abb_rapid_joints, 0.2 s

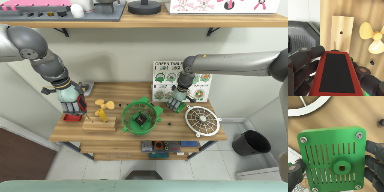R joints 100 32 -121 92 -64 8 13, 561 -211 95, 0 1 -100, -72 70 0, 83, tips 0 -53 145, 23 47 147, 0 47 146, -23 48 147. L joints 136 55 -131 126 -75 18 -25, 428 298 259, 0 1 -100, 100 0 0, 35, tips 0 25 144, 23 -25 147, 0 -28 145, -23 -24 146. Torso joints 772. Base. Head 0 50. Camera 133 0 694, 64 0 -77, 0 -100 0
T_ROB_R: MoveAbsJ [100.0,32.3,-121.1,91.7,-63.6,7.7,13.1], vmax, fine, tool0;
T_ROB_R: g_MoveTo 83.1;
T_ROB_R: Set_thumb [0.0,-53.3,145.1];
T_ROB_R: Set_index [23.0,47.5,146.5];
T_ROB_R: Set_middle [0.0,47.5,146.5];
T_ROB_R: Set_ring [-23.0,47.5,146.6];
T_ROB_L: MoveAbsJ [135.7,55.1,-131.1,126.5,-74.5,18.4,-25.0], vmax, fine, tool0;
T_ROB_L: g_MoveTo 35.4;
T_ROB_L: Set_thumb [0.0,25.0,144.2];
T_ROB_L: Set_index [23.0,-25.2,146.6];
T_ROB_L: Set_middle [0.0,-28.0,145.4];
T_ROB_L: Set_ring [-23.0,-24.1,146.4];
Set_torso [772.5];
Set_base [0.0,0.0,0.0];
Set_head [0.1,50.1];

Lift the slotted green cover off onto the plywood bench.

T_ROB_R: MoveAbsJ [94.9,31.1,-122.0,88.4,-60.1,4.7,11.6], vmax, fine, tool0;
T_ROB_R: g_MoveTo 68.5;
T_ROB_R: Set_thumb [0.0,-28.8,144.0];
T_ROB_R: Set_index [23.0,33.9,145.6];
T_ROB_R: Set_middle [0.0,34.2,145.6];
T_ROB_R: Set_ring [-23.0,34.3,145.8];
T_ROB_L: MoveAbsJ [135.8,55.1,-131.0,126.5,-74.6,18.5,-25.0], vmax, fine, tool0;
T_ROB_L: g_MoveTo 20.3;
T_ROB_L: Set_thumb [0.0,-17.9,118.3];
T_ROB_L: Set_index [23.0,1.8,136.5];
T_ROB_L: Set_middle [0.0,-10.3,140.0];
T_ROB_L: Set_ring [-23.0,1.2,137.1];
Set_base [0.0,0.1,0.0];
